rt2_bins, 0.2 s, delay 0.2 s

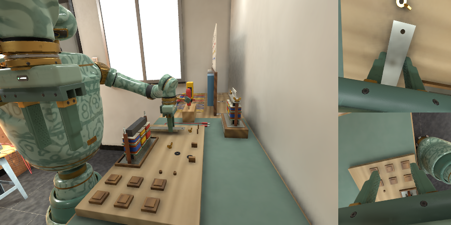R 421 -366 236, 0 0 -100, -100 -1 0, 57. L 490 145 50, 1 -1 -100, 1 -100 1, 32. Base. Camera 665 -562 348, -24 93 -29, 97 23 -7

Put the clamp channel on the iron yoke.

0 128 128 128 128 128 128 123 127 128 159 129 129 130 202 128 128 128
